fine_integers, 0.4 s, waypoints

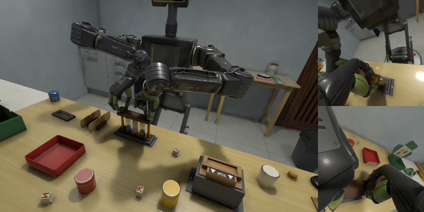R 424 -63 132, 0 -1 -100, 85 -53 0, 20, tips 15 27 124, 24 62 125, 6 63 125, -10 40 65, -21 39 59. L 427 68 134, -1 0 -100, 75 66 -1, 20, tips 15 -29 124, 23 -65 125, 6 -65 125, -10 -40 65, -21 -39 59. Base. Camera 913 278 466, -83 -29 -48, -37 93 7
42416,-6332,13170,27470,15143,-82,2010,1464,2733,12424,2395,6157,12530,620,6329,12505,-988,4032,6545,-2116,3886,5911,42736,6803,13429,-12910,-28575,104,2048,1529,-2915,12396,2344,-6473,12492,641,-6453,12518,-963,-4036,6491,-2114,-3877,5861,0,0,0

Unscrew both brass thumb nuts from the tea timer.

42454,-6351,13150,25677,18001,-110,424,1577,3695,12223,2312,5604,12395,617,5743,12344,-984,4025,6021,-2014,3988,5434,42794,6773,13385,-9653,-29832,98,483,1539,-3751,12183,2344,-5973,12391,641,-5953,12318,-956,-4003,6095,-1971,-3873,5450,-9,-23,0
